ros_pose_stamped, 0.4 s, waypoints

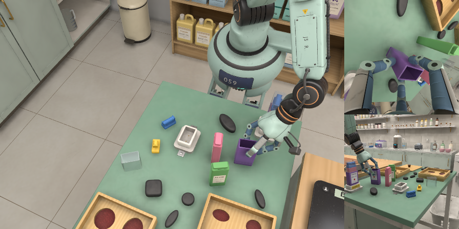R 416 146 898, 31 -34 -89, 20 -89 41, 34, tips 0 -23 145, 23 12 146, -23 12 146. Camera 908 126 1678, -53 -27 -80, -40 92 -4
pose: {position: {x: 0.4164, y: 0.1458, z: 0.8981}, orientation: {x: 0.962, y: 0.132, z: 0.134, w: 0.197}}
gripper: {position: 0.0340}
thumb: {thumb_x: 0.0000, thumb_y: -0.0230, thumb_z: 0.1454}
index: {index_x: 0.0231, index_y: 0.0121, index_z: 0.1458}
middle: {middle_x: -0.0228, middle_y: 0.0123, middle_z: 0.1458}

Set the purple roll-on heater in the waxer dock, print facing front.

pose: {position: {x: 0.4162, y: 0.1207, z: 1.0139}, orientation: {x: 0.949, y: 0.208, z: 0.150, w: 0.185}}
gripper: {position: 0.0191}
thumb: {thumb_x: 0.0000, thumb_y: -0.0127, thumb_z: 0.1417}
index: {index_x: 0.0074, index_y: 0.0049, index_z: 0.1392}
middle: {middle_x: -0.0079, middle_y: 0.0049, middle_z: 0.1396}
